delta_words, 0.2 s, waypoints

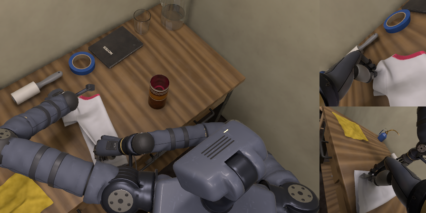R -112 1164 461, -21 98 8, -97 -21 10, 0, tips 16 41 125, 23 54 126, 3 48 126, -13 47 122, -28 49 109. L -283 1171 675, 0 100 0, 63 1 -77, 0, tips 14 -36 124, 22 -48 125, 4 -42 123, -13 -47 121, -28 -49 109. Camera 1200, 7 86 51, 100 -9 0

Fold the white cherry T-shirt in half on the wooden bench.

R right 2 near 2 open 13t500489499i499511500m500516500r500518500l499517501 L down 1 near 7 tipaway 0 open 14t501507500i499486501m499478503r500483501l499483501
